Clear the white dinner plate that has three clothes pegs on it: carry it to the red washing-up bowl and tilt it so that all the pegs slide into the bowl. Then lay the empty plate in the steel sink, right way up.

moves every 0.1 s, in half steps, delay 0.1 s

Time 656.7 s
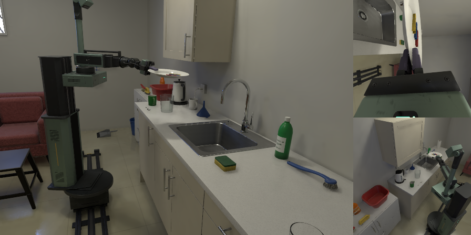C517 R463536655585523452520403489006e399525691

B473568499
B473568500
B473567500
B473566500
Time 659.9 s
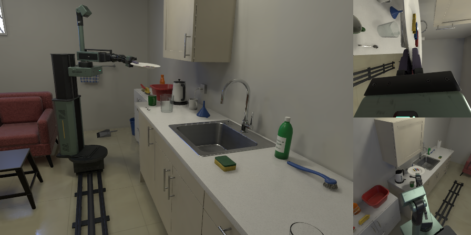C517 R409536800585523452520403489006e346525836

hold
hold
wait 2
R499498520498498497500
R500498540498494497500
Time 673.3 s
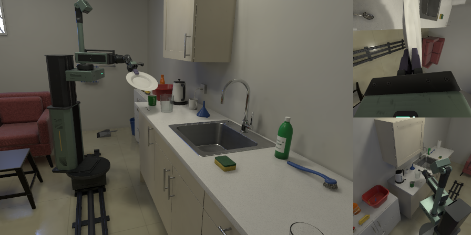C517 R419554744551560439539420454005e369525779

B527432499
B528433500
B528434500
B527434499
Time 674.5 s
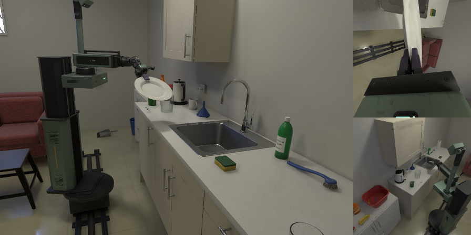C517 R449554659551560438538420454005e400525695

B518455500
B517459500
B516464500
B513468500
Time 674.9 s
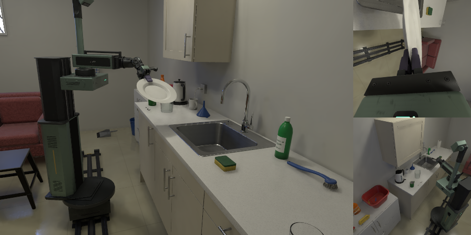C517 R457555640551560438538420454005e407525676

B511472500
B509477500
B507482500
B506487500
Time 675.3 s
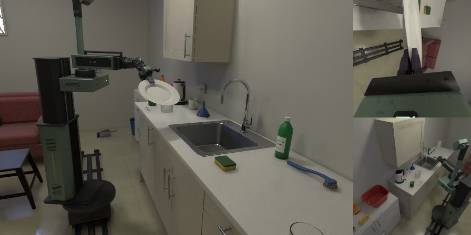C517 R460554629551560438538420454005e411525665

B504492500
hold
hold
hold
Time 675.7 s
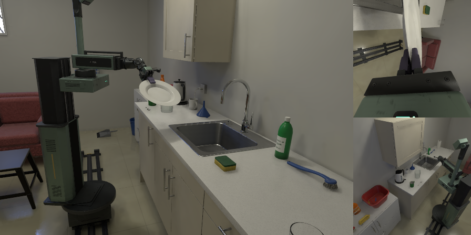C517 R461554627551559438538420454005e411525663

hold
hold
hold
R498498501
R498504501
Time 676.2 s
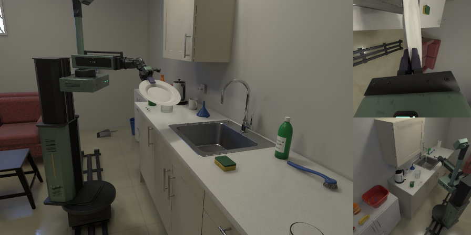C517 R461554627551560438538420454005e411526663

R498512501e498516501
R500524500e500526500
R500536500e500538500
R500546500e500544500
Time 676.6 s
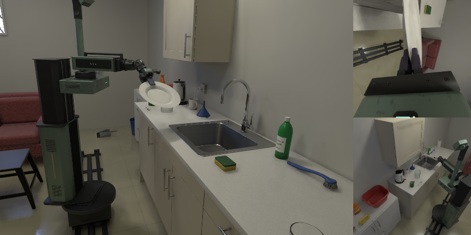C517 R461560627551560438538420454005e412532663

R498554501e503544498
R498550501e500542500
R500546500e498542501
R500544500e498542501
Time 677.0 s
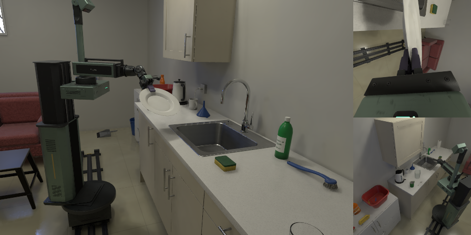C517 R461571628550562439539421453005e412542663

R497544499e498542501
R497546499e498542501
R498546501e500542500
R500546500e498542501
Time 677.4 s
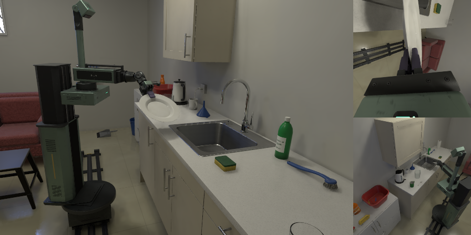C517 R461581627550561439539421453005e412552663

R500546500e498542501
R498542501e497542502
R498532501e494542506
R498516501
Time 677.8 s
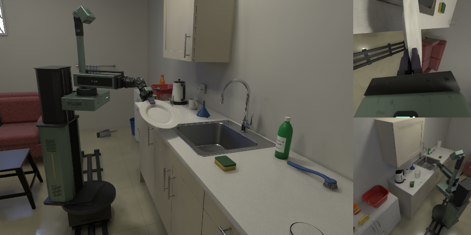C517 R461590627551561439539420453005e412562663

hold
hold
hold
R500494500
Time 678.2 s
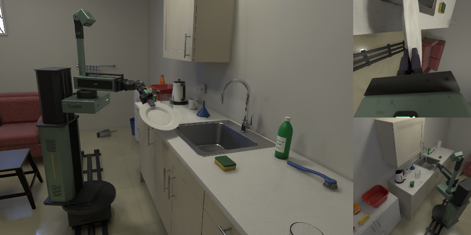C517 R461592628551560438538420454005e411563663

hold
R511494498
R533494492
R557494489
R571494484
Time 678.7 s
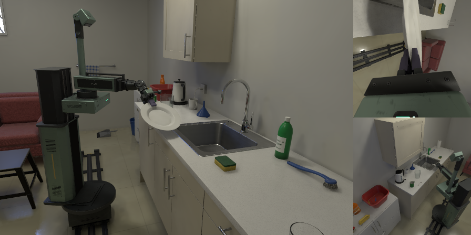C517 R466592626551560438538420454005e419563662

R582494482
R591494481
R595494480
R597494479
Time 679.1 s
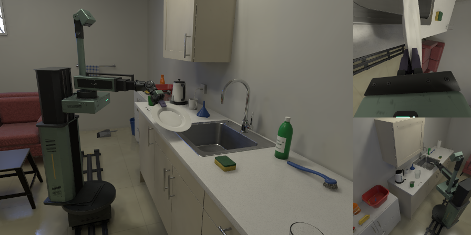C517 R485592622551560438538420454005e438563657

R598494478
R599494480
R598492481
R598492481
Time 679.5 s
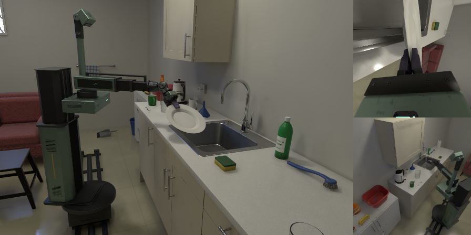C517 R508592617551560438538420454005e461563652

R597494479
R597494479
R597492479
R595492480
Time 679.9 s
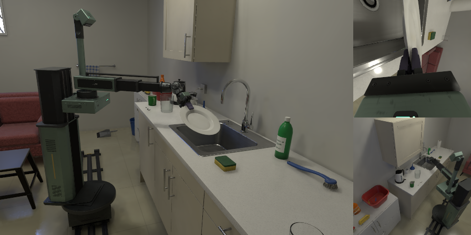C517 R530592613551560438538420454005e483563648

R589494482
R580494483
R568492486
R553492489
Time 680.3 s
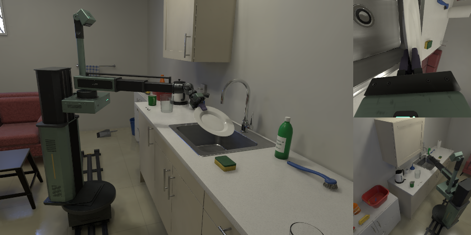C517 R549592608551560438538420454005e501563644

R534492494
R515494497
hold
hold
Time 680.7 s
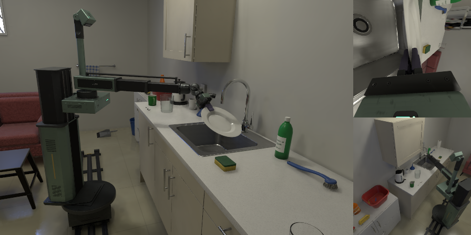C517 R555592607551560438538420454005e506563643

hold
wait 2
R498498501
R498506501
R498516501e497522499
